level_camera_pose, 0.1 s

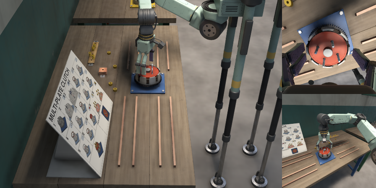R 15 956 1478, 0 100 0, 41 0 91, 106. Base. Camera 1052, -1 60 80, 100 1 0
R504739620500600500541500591106 B500500500

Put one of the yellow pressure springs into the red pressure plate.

R494737627500600500546500589106
